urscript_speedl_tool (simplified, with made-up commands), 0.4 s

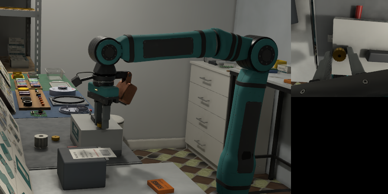R -113 360 1322, 0 100 0, -58 0 81, 33. Base. Camera 465, 1 20 98, 100 -6 0

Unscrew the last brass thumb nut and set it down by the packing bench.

speedl(in_tool([0.000, -0.001, 0.001, 0.00, 0.00, -2.06]), a=5)
rq_move(209)
set_base([0.000, 0.000, 0.000])
